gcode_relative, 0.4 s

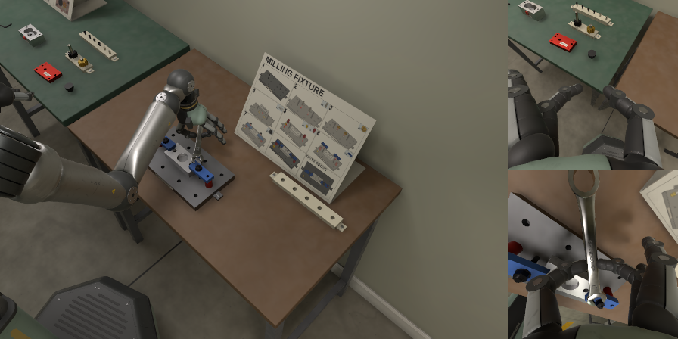R 608 -265 82, 5 -11 -99, 41 -90 13, 11, tips 0 -17 129, 23 78 145, 0 12 132, -23 78 145. L 459 289 175, 75 14 -64, 18 -98 -1, 30, tips 0 24 145, 23 -101 131, 0 -23 146, -23 -100 132. Base. Camera -146 -821 1158, 53 26 -81, 43 -90 0

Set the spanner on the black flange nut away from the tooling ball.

T1 G91 G1 X-1.9 Y-1.4 Z-2.3 A-1.9 B-0.9 C0.0 S0.0
T2 G91 G1 X0.0 Y0.0 Z0.0 A0.0 B0.0 C0.0 S30.0
